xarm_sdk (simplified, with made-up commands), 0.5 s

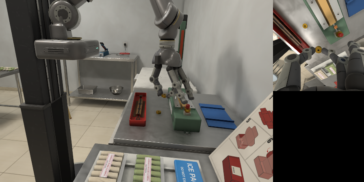R 520 -128 147, 3 -2 -100, 80 -60 3, 19, tips 0 -22 176, 30 101 174, 0 20 178, -30 105 172. Base. Camera 471 -794 366, -10 94 -32, 99 11 3
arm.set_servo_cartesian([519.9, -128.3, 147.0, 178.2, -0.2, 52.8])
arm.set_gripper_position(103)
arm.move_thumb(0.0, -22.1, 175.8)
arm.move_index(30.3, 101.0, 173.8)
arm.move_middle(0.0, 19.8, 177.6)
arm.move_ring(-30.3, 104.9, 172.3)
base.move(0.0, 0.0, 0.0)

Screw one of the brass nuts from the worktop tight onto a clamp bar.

arm.set_servo_cartesian([573.2, -73.5, 149.0, 177.4, -0.1, 115.2])
arm.set_gripper_position(21)
arm.move_thumb(0.0, -15.9, 174.0)
arm.move_index(30.3, 98.8, 175.1)
arm.move_middle(0.0, 11.5, 174.6)
arm.move_ring(-30.3, 108.0, 170.6)
base.move(-0.1, 0.0, 0.0)
